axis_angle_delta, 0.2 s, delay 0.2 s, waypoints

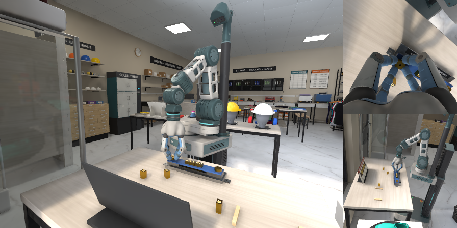R 325 175 54, 0 0 -100, -14 99 0, 22, tips 0 -20 157, 21 0 157, 0 21 157, -20 0 157. Base. Camera 765 706 324, -62 -77 -12, -78 63 1

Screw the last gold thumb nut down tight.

position: 0.0 0.0 0.0; rotation: 0.00 0.00 -1.00 51.6; gripper: 0.8; thumb: 0.0 0.7 -0.3; index: -1.5 0.0 -0.7; middle: 0.0 -1.5 -0.7; ring: 1.6 0.0 -0.8
base: 0.0 0.0 0.0
